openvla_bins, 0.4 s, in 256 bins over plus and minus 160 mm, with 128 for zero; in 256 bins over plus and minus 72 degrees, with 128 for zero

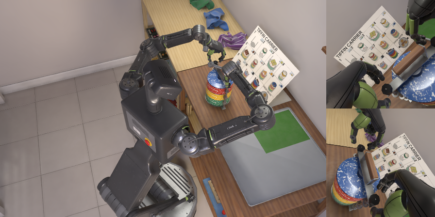R 351 -143 1638, 3 61 79, 45 -72 54, 41, tips 15 19 125, 23 75 125, 6 75 125, -10 40 64, -21 39 57. L 297 -278 1746, 3 60 80, -99 11 -4, 41, tips 15 -19 124, 24 -75 125, 6 -75 125, -10 -41 63, -22 -40 56. Base. Camera 2286, -4 -60 -80

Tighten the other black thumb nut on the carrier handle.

107 121 77 129 139 143 111 128 128 128 128 128 128 128 128 128 128 128 128 127 128 129 99 95 98 128 132 133 111 128 128 128 128 128 128 128 128 128 128 129 129 128 128 130 128 128 128
